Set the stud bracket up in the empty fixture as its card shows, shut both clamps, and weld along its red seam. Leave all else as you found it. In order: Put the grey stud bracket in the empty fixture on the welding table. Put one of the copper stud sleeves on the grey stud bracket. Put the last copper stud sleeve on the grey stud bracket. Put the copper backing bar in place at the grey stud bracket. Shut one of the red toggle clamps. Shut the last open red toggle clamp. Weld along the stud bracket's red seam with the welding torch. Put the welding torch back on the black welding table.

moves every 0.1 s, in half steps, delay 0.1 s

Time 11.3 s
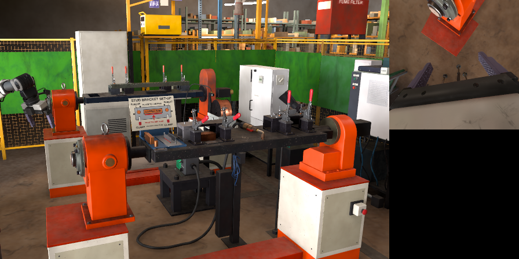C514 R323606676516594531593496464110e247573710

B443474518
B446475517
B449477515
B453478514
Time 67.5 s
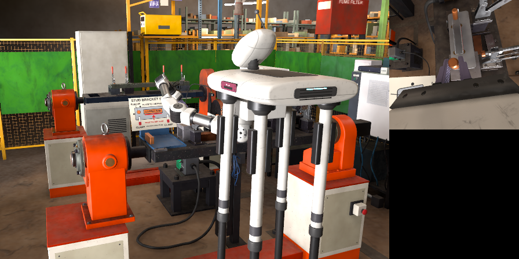C514 R487608826562574527541499409021e479599731

R522548496500514500500
R512550497500506500500
R505542497500502500500
R504524498
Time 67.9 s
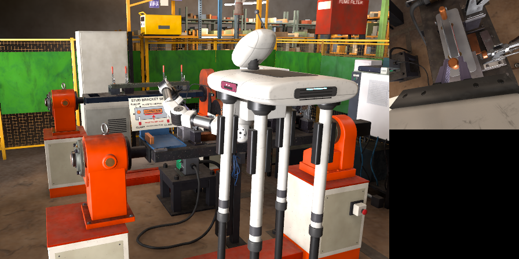C514 R492618826565574519529499404021e479606733

hold
hold
hold
R500500500
R500504500501502502500
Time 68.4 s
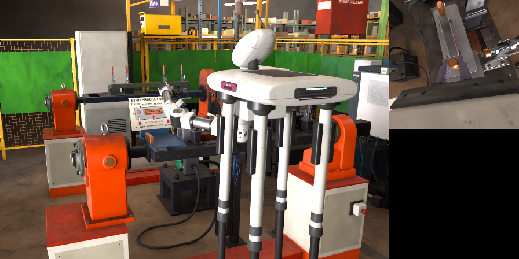C514 R492620826565574519529499404021e478607732

R500508500
R500510500500502500500
R500510500
R502512499
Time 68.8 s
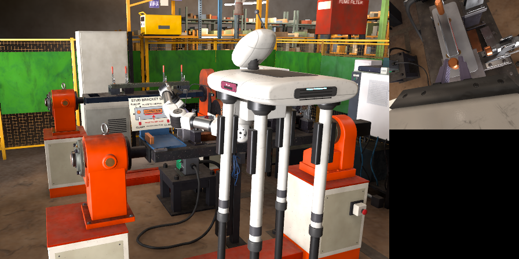C514 R492623826565574518528499404021e478608732

R502512499
R500510500
R500510500
R500510500
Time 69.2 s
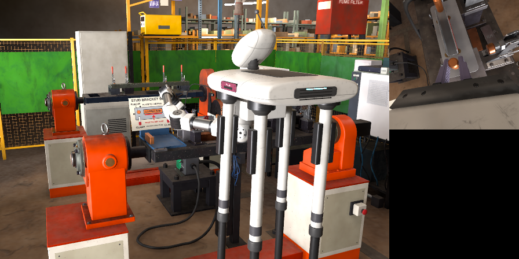C514 R493625826565574518528499404021e478609732

R500510500
R500512500
R500512500
R500512500
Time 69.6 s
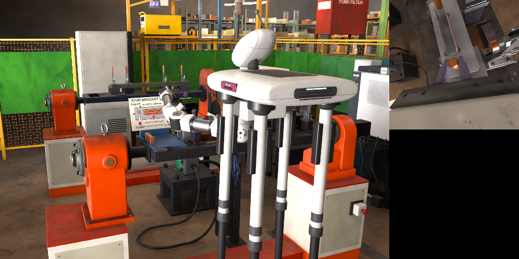C514 R492627825564574518528499404021e478610731

R500510500
R500506500
hold
R500506500
hold
R500500500500500500500
